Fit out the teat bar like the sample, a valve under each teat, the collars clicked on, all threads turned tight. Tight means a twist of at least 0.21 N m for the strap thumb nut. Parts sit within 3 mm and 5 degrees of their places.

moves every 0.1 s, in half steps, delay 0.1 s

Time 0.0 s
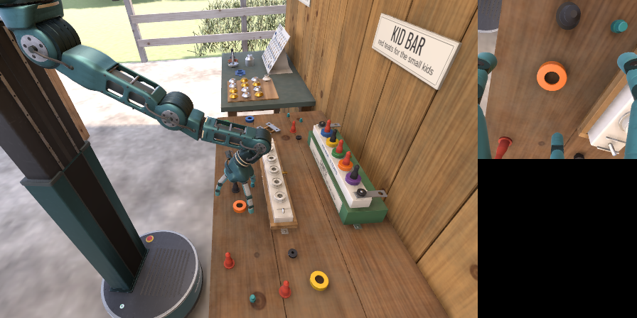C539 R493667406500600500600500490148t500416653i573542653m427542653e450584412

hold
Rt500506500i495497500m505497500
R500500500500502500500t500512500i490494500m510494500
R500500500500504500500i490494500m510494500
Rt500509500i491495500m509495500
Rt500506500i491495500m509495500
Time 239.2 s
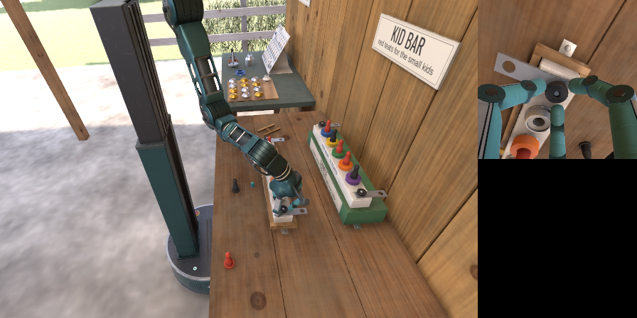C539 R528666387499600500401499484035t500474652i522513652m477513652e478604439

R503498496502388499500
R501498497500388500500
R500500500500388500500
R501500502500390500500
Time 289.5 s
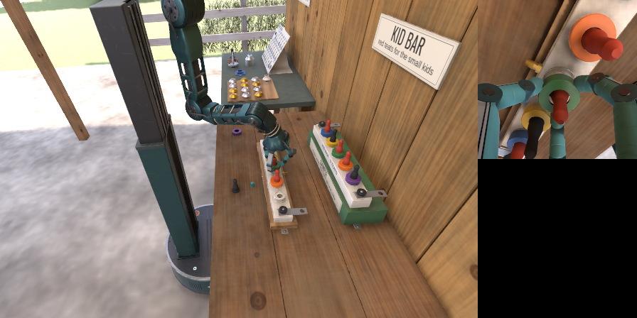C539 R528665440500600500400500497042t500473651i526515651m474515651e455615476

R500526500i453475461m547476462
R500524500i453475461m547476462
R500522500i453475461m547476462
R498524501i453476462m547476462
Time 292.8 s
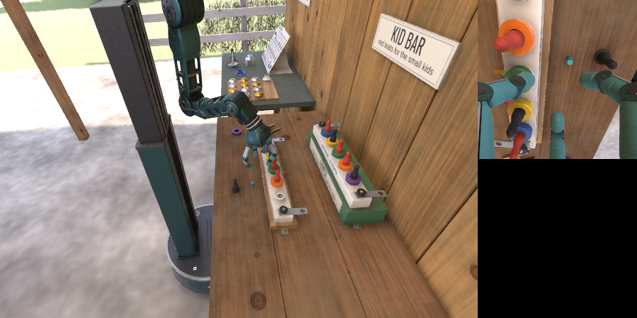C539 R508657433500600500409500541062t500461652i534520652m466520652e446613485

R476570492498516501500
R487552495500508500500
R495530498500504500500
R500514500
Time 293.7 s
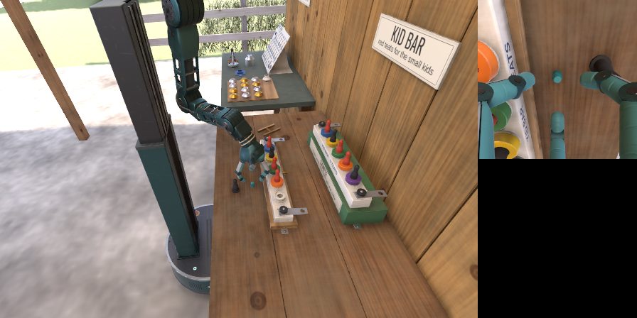C539 R505669432500600500412500548061t500461652i534519652m466520652e444613488

R500540500t500504500
R499546498t500504500i496498500m504498500
R499540498t500504500i497498500m504498500
R500524500500498500500t500504500i497498500
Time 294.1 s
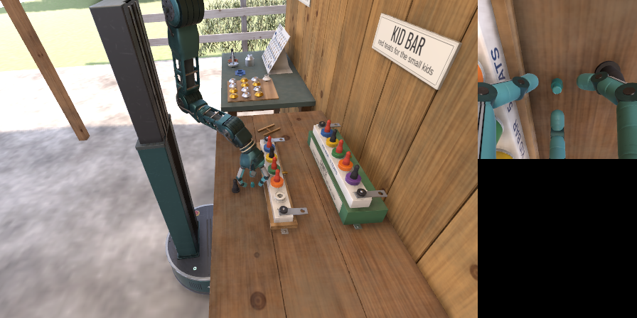C539 R504678431500600500412500548051t500466652i529517652m471517652e444613488

R500506500500496500500t500504500i497498500m504498500
Rt500504500i497498500m504498500
R500500500500502500500t500504500i497498500
R500500500500502500500t500504500i497498500m504498500
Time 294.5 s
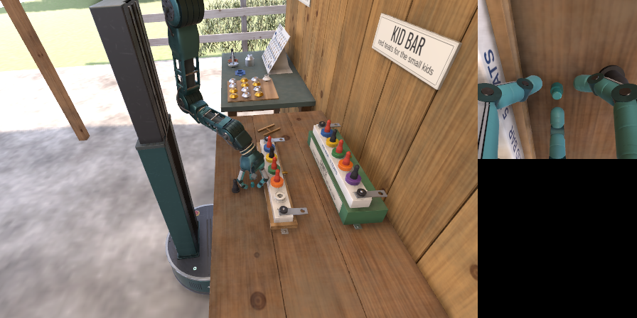C539 R505679431500600500412500547042t500471652i526515652m475515652e444613487

Rt500504500i497498500m503498500
Rt500504500i497498500m503498500
Rt500504500i497498500m504498500
Rt500504500i497498500
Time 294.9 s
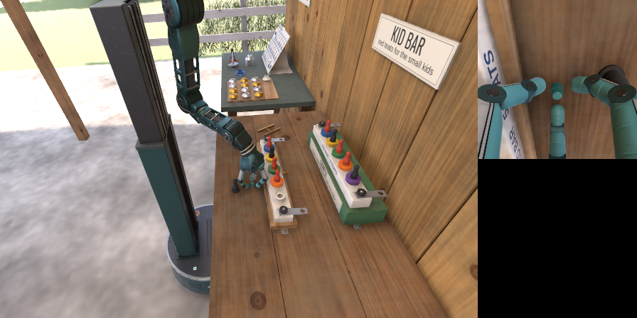C539 R505679431500600500412500547033t500476652i522513652m478513652e444613487

Rt500504500i497498500m504498500
Rt500504500i497498500m504498500
Rt500504500i497498500
Rt500504500i497498500m504498500
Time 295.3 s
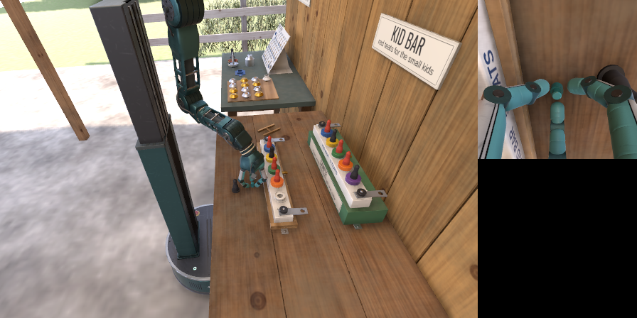C539 R505679431500600500412500547024t500481652i519511652m482510652e444613487

Rt500504500i497498500m504498500
Rt500504500i497498500m504498500
Rt500504500i497498500m504498500
Rt500504500i497498500m504498500
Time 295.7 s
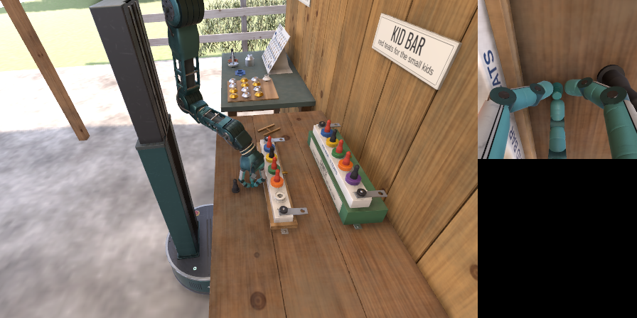C539 R505679431500600500412500547015t500486652i516509652m486508652e444613487

Rt500504500i497498500m504498500
Rt500504500i497498500m504498500
R500498500t500504500i497498500m504498500
R500486500500502500500t500500499i500500501m501499500
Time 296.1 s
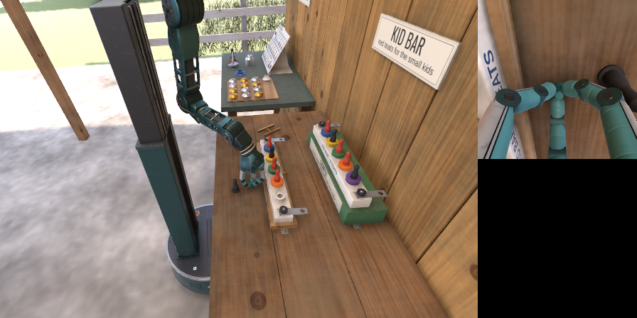C539 R505679431500600500412500547009t500489653i513508653m489506653e444613487

R500472500t500504497i495497497m506496496
R504448498500498500500t500508496i490494494m511494493
R509426491500496500500t500511495i486492492m514492491
R522420476500490500500i488493493
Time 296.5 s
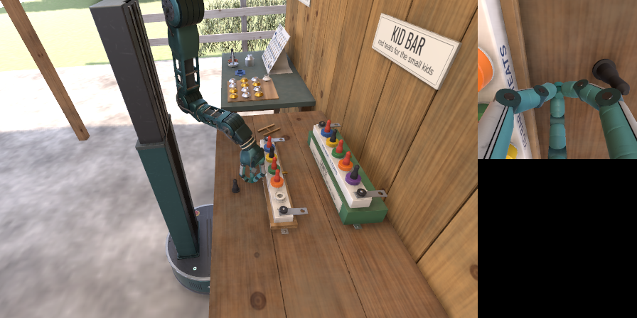C539 R505668431500600500412500547007t500490652i512507652m490506652e445613487

R534426461500482500500
R548448443500476500500t500508496i490494494m511494493
R558472431501472502500t500506497i492495496m509495495
R564488426501468502500
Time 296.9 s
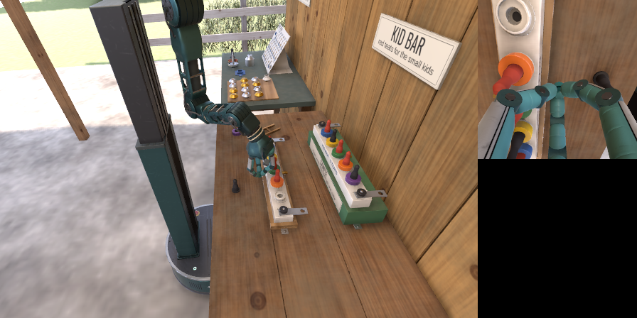C539 R515656419500600500405500531007t500490652i512507652m490506652e457615474

R563496429500468500500
R553498440499474498500i491495495
R540500454499480498500t500508496i490494494m511494494
R522508473500486500500t500507497i491495495m510494495
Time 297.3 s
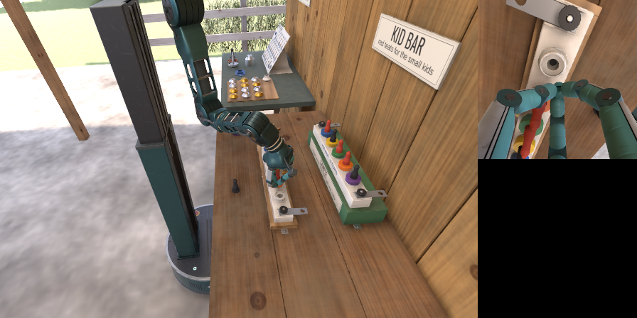C539 R527656406500600500401500511007t500490652i512507652m490506652e469612458

R510518488t500506497i492495495m509495495
R503522496
R502520499499500498500
R501514502
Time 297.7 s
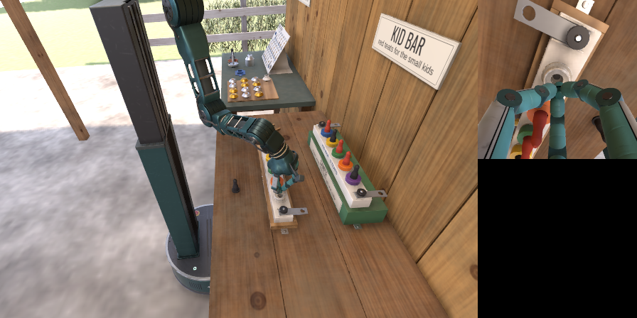C539 R528660404500600500400500508007t500490652i512507652m490506652e470611457

hold
hold
hold
R501512502
R501522502
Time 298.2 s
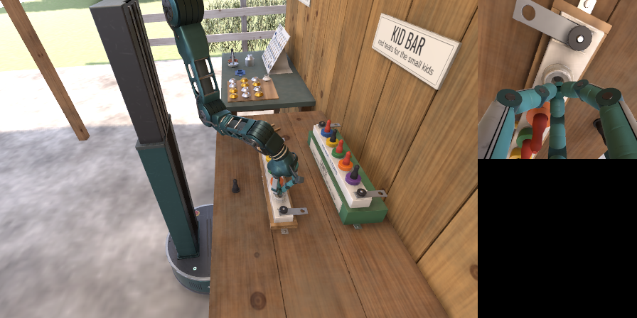C539 R529661404500600500400500508007t500490652i512507652m490506652e470612457

R501522502
R500516500
R500512500
R500508500
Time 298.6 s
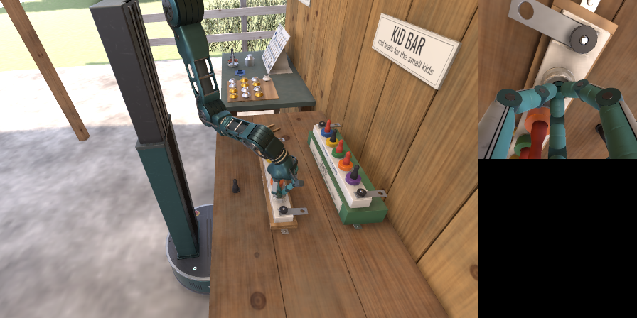C539 R529665404500600500400500508007t500490652i512507652m490506652e470612457

hold
hold
hold
Rt500503498i496497498m505497497
Rt500501500i499500500m501500500
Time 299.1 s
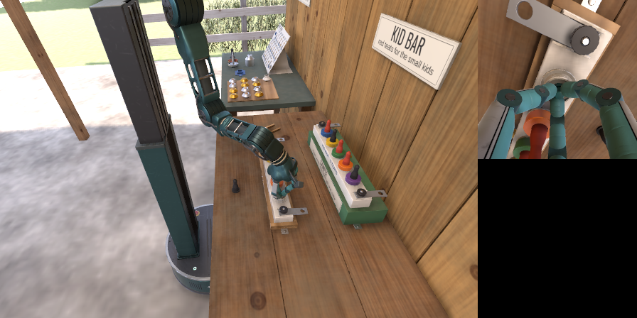C539 R529666404500600500400500508007t500490652i512507652m490506652e470612458

Rt500499500i501500500m499500500
Rt500498500i501501500m498501500
Rt500498500i502501500m498501500
Rt500497500i503502500m497502500
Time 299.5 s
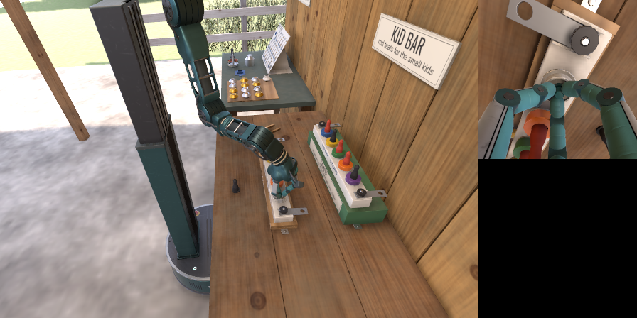C539 R529666404500600500400500508010t500488652i513508652m489507652e470612457

Rt500489500i509505500m491505500
Rt500481500i516509500m484509500
Rt500474500i522513500m478512500
Rt500474500i522513500m479512500
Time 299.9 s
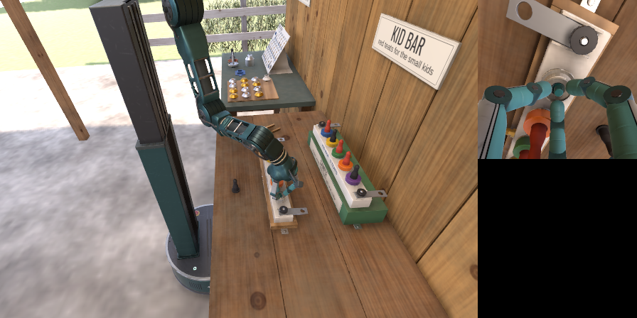C539 R529666404500600500400500508040t500472652i526515652m477513652e470612457

Rt500493500i507504500m489506500
Rt500504501i497498501m500500501
Ri492495501m505497501
hold
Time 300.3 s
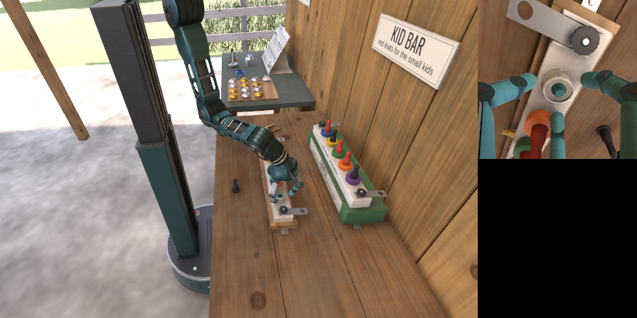C539 R529666404500600500400500508055t500466652i532518652m468518652e470612458

hold
Rm502499500
R502500499500498500500
hold
R500500500500498500500
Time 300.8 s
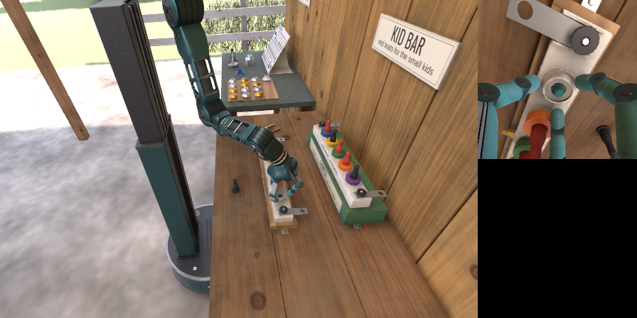C539 R529666404500600500400500507049t500467653i528516652m472516652e470612457

R498500501500500500500
R498492501500502500500
R500478500
R498468501
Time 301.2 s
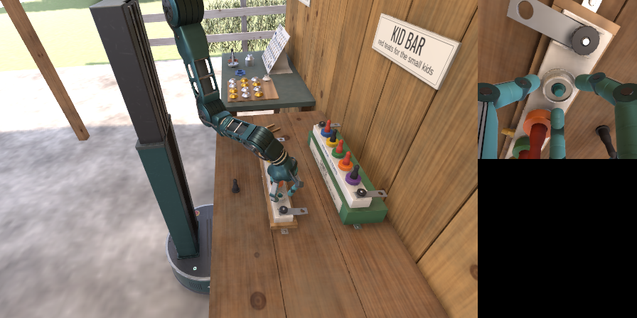C539 R529665404500600500400500508048t500467653i528516652m472516652e470612457

R493466504
R479476512
R460490522
R439498535
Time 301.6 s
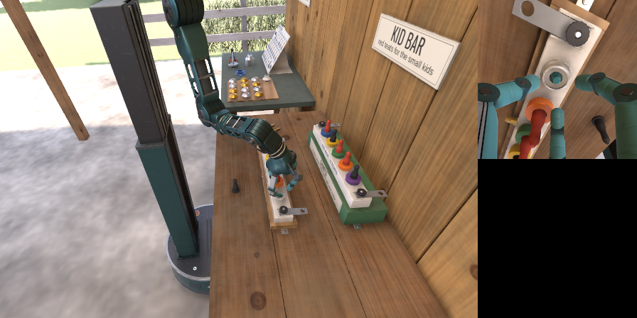C539 R525659406500600500400500508048t500467653i528516652m472516652e467613460

R421500543
R412500548
R411500551
R412500548
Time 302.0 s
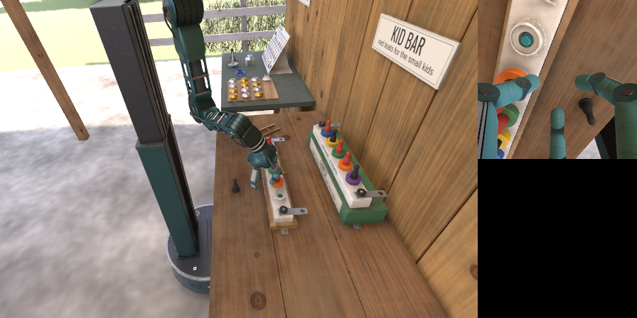C539 R508659416501600499400501508048t500467653i528516652m472516652e456615475

R416502546
R426504541
R446508531
R467514519
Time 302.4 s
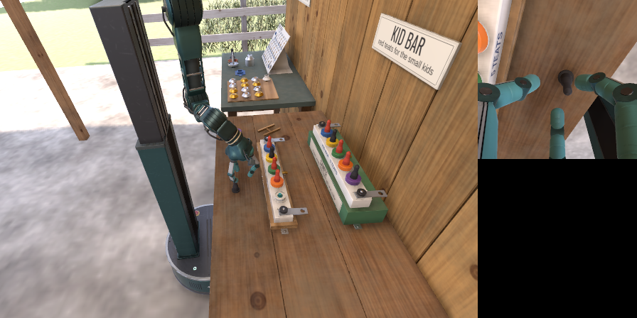C539 R491659425501600499400501508048t500467653i528516652m472516652e451613489

R484522508
R495520503
hold
hold
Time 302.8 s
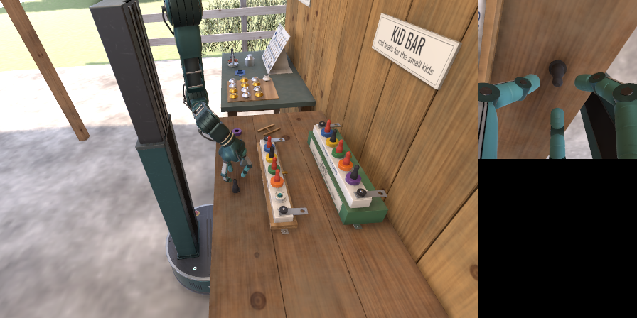C539 R487663427500600500400500508048t500467653i528516652m472516652e451613492

hold
R501524497t500505500i496498500m504498500
R501550497
R502560499t500505500m504498500
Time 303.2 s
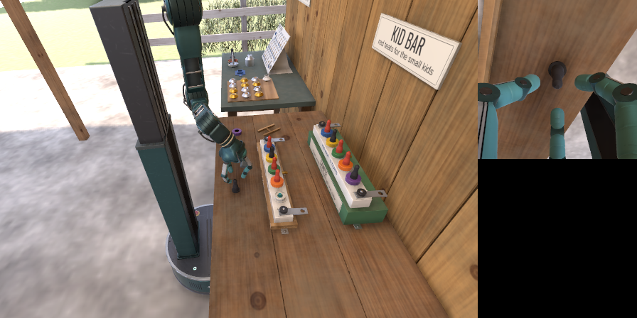C539 R487667427500600500400500508045t500470653i527516652m473515652e451613491

R500558500t500505500i496498500m504498500
R500544500t500505500i496498500m504498500
R500528500t500505500m504498500
R500514500t500505500i496498500m504498500
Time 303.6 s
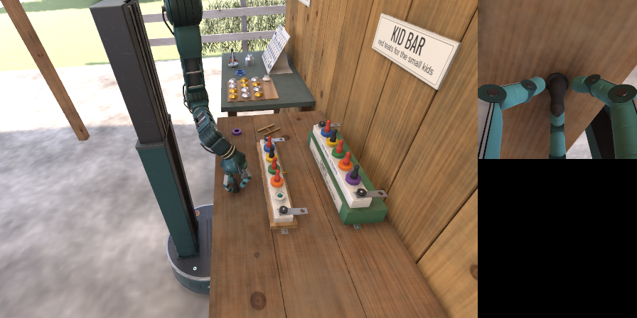C539 R487678427500600500400500508034t500476653i522513652m478513652e451613491

R500504500500498500500t500505500i496498500m504498500
Rt500505500m504498500
R500500500500502500500t500505500i496498500m504498500
R500500500500500500500t500505500i496498500m504498500
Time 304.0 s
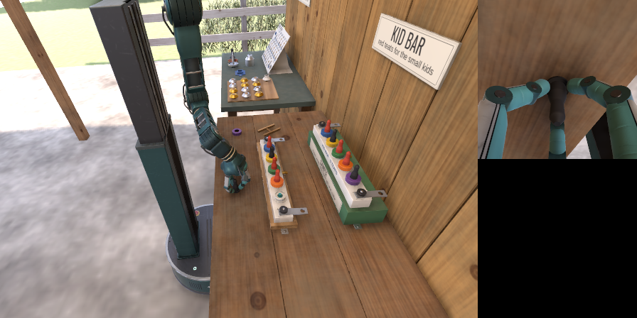C539 R487679427500600500400500507024t500482653i519511652m482510652e451613491

Rt500501500i496498500m501500500
R500500500500500500500t500501499i499500500m501499499
R500498500500502500500t500504498i496498498m506497497
R500484500500502500500t500508496i492496496m510494495
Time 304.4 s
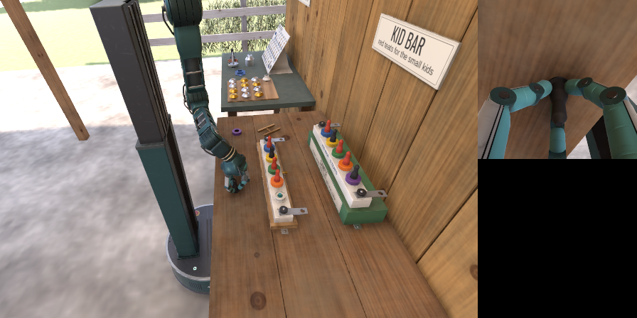C539 R487679427500600500400500507021t500483653i517510653m483510653e451613491

R502464499t500507497i493496496m509495496
R509436496
R518416491
R539416476i493496497
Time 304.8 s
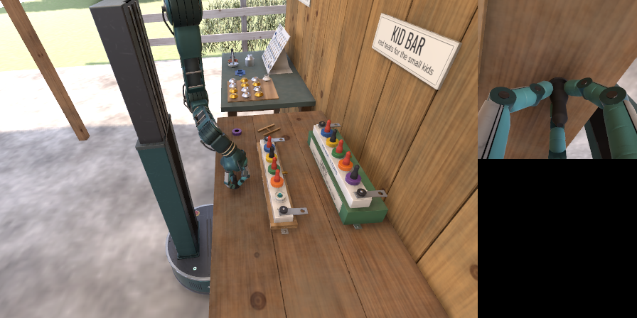C539 R489668426500600500400500508018t500485652i516509652m484509652e451613490

R563434464t500507497m509495496
R582462453m508495496
R592484448t500506498i494497498m507496497
R596496446i494496497m507495496
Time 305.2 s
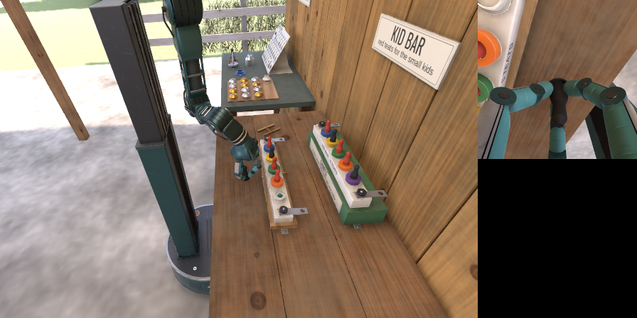C539 R503656418500600500400500508017t500485652i515509652m485509652e457615473

R596500446t500507497i493496496m509495496
R585500451t500508496i492495495m510494495
R570500461i491495496m510494495
R548500474m510494495
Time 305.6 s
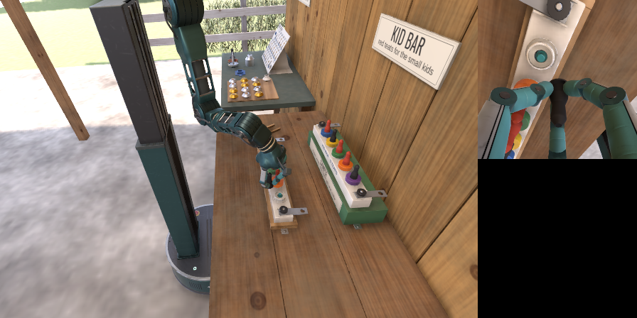C539 R523656407499600500400499508016t500485652i515509651m485509652e469612458

R524502486
R508510494t500506497i493496497m508495496
R502514499t500505498i495497498m506495497
R498512501m506495497
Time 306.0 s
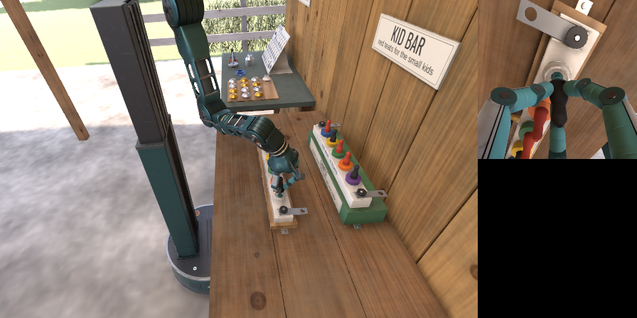C539 R528658404500600500400500508016t500485652i515509652m485509652e471611456

Ri495497497m506495497
R500500500m506495497
hold
R500500500
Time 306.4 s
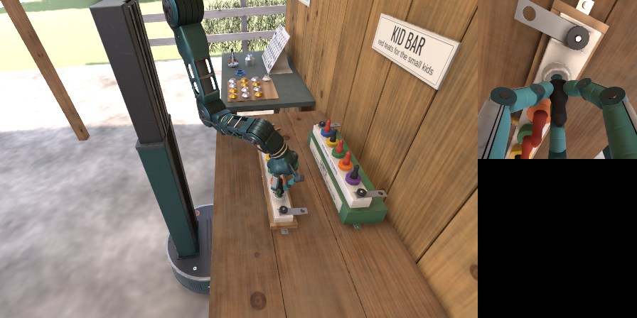C539 R528659404500600500400500508016t500485652i515509651m485509652e470611457

R501510502
R504518503
R503520501
R502516499
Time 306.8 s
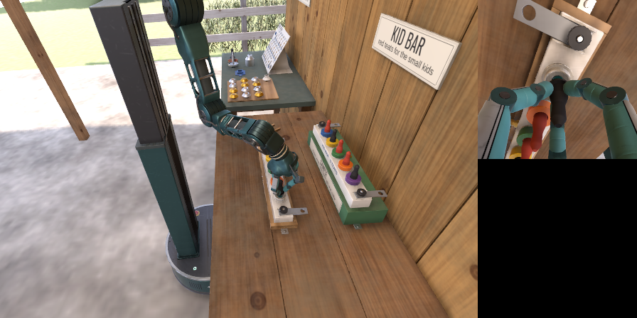C539 R529661404500600500400500508017t500485652i515509651m485509652e470611457

R500514500
R500510500
R500506500
Rm506495497
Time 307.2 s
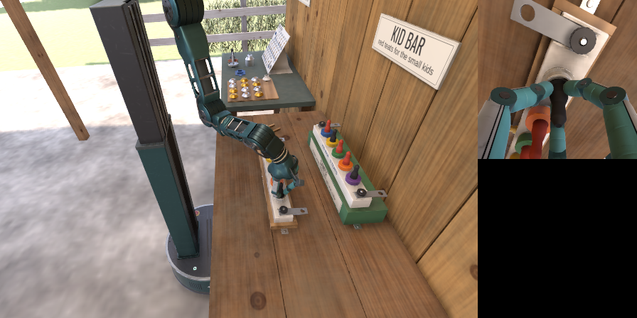C539 R529664404500600500400500508017t500485652i515509651m485509652e470611457

Rm506495497
Rm506495497
R500500500500498500500t500504498i496497498m505496498
Rt500501499i499499499m502499499
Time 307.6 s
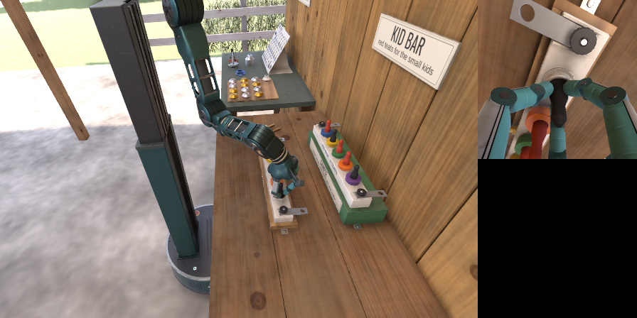C539 R529664404500600500400500507017t500485652i515509651m485509652e470611457

R500500500500498500500t500499500i501500500m499500500
Rt500499500i501501500m499501500
R500500500500502500500t500498500i502501500m498501500
R500500500500500500500t500497500i502501500m498501500
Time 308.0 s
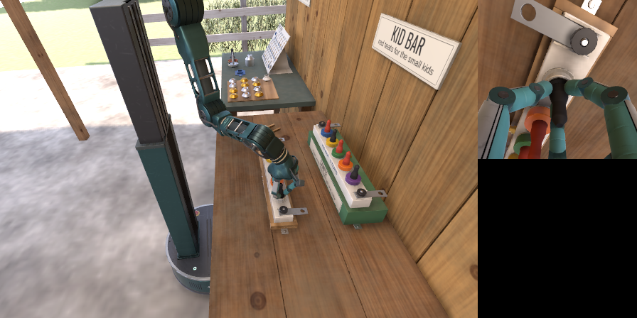C539 R529664404500600500400500507020t500483652i517510652m483510652e470611457

Rt500493500i505503500m495503500
Rt500487500i510506501m491505500
R500496500500502500500t500484500i514508501m487508500
R500484500t500482500i517510501m484509500
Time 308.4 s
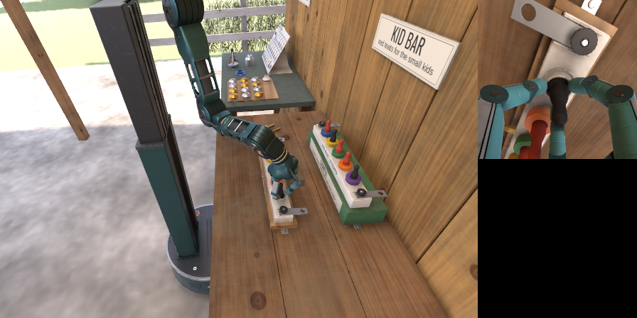C539 R529664404500600500400500507041t500471652i525515652m475514652e470611457

R500466500t500485500i513508500m487507500
R500438500t500491500i507504500
R500418504
R498416519500496500500
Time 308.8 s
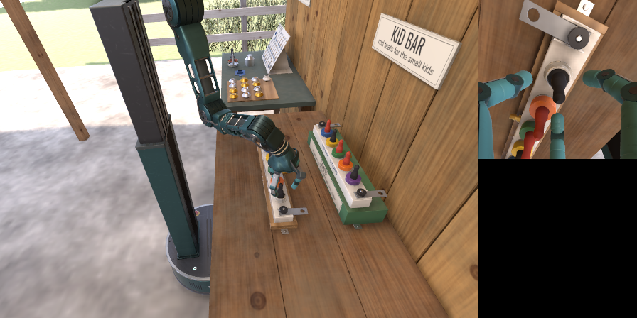C539 R529651404500600500400500507069t500457652i537521653m463521652e471611456

R499428538500490500500
R499456565501482502500
R494482588501474502500
R492494602501470502500
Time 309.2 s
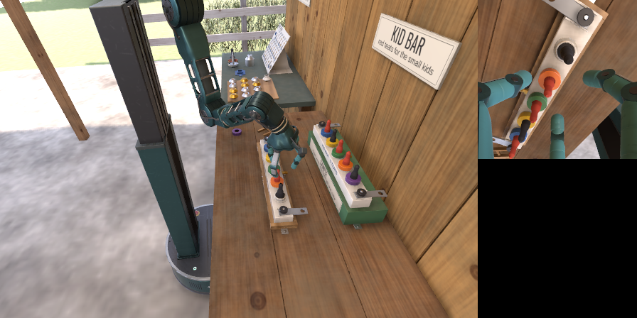C539 R528641418500600499400500494069t500457652i537521653m463522652e470612460

R490498606502470499500
R486500607502470499500
R483502606503470501500
R481502605503470501500
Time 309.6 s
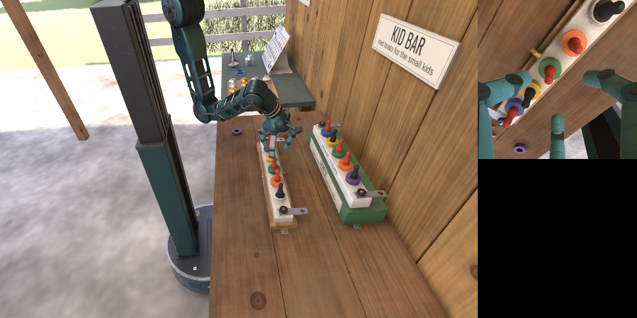C539 R525640441500600499404500471069t500457652i537521653m463522652e462614471

R478500605502468499500
R475500604500468500500
R475500602501470502500
R472500601503470501500
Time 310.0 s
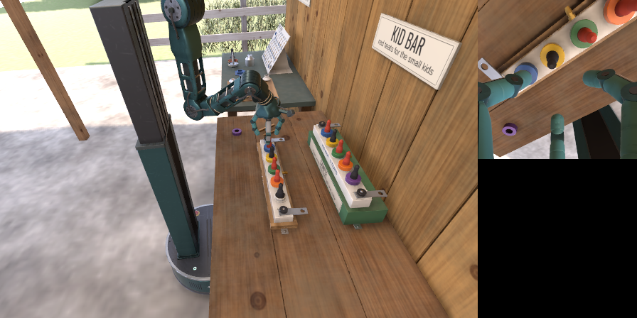C539 R520640464500600499414499449069t500457652i537521653m463522652e451614477

R467502601502468499500
R466502599502468499500
R465500600503470501500
R460500600503470501500
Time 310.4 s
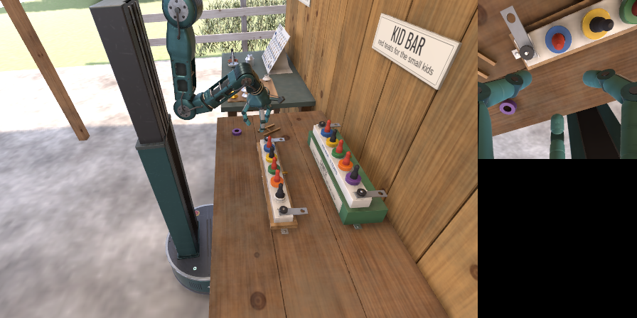C539 R512640486500600499429499430069t500457652i537521653m463522652e441613475

R459502598502470499500
R458514595503470501500
R456530591503470501500
R456548587503474501500
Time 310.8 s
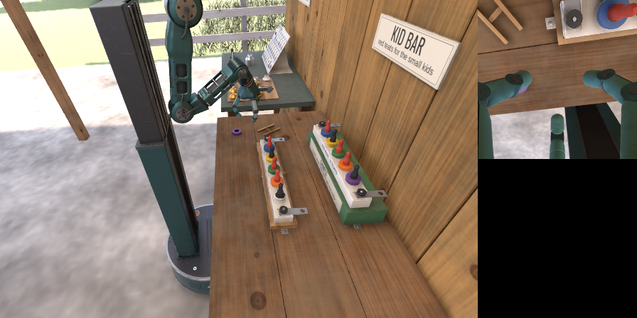C539 R502644507500600499447499415069t500457652i537521653m463522652e438612467

R458560581503476501500
R458568577502476499500
R459572571502476499500
R463576561503480501500
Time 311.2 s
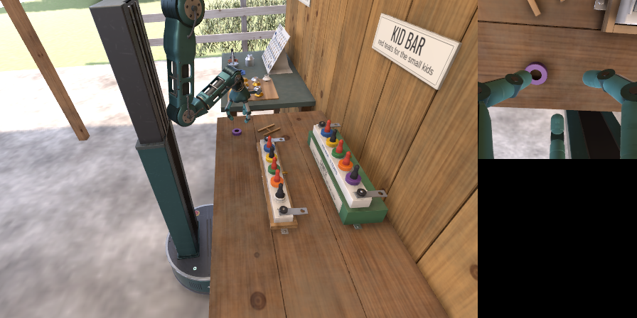C539 R493658524500600499464499407070t500457652i537521653m463522652e442612460

R470574548503486501500
R483558529503492501500
R495538512
R499518503
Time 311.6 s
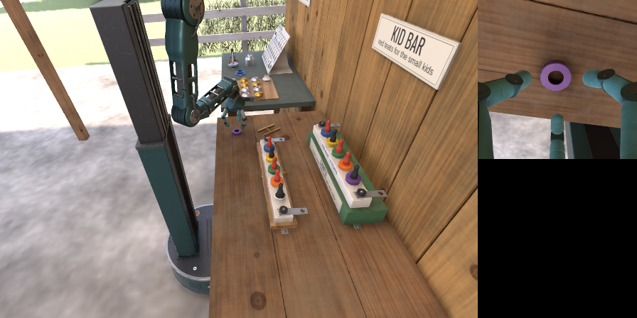C539 R488670531500600500471500404070t500457652i537521653m463522652e445613460

hold
hold
R503522501t500503500i497499500m502499500
R503542501t500505500i496497500m504498500
